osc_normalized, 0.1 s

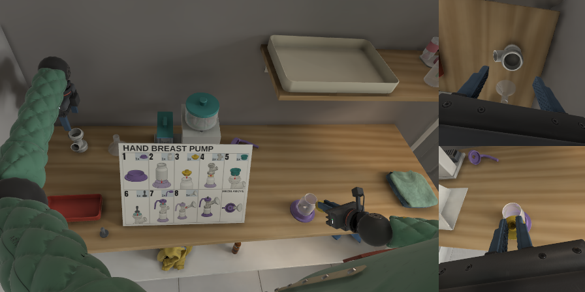R 408 -377 142, 75 -1 -66, -2 -100 0, 15. L 994 351 165, 0 0 -100, 93 -36 0, 79. Base. Camera 117 240 1014, 55 -33 -77, -37 -92 12

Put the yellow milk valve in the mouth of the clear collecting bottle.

[0.042, -0.005, 0.000, 0.000, 0.000, 0.000, 0.78, 0.000, 0.000, 0.000, 0.000, 0.000, 0.000, -0.43, 0.000, 0.000, 0.000]
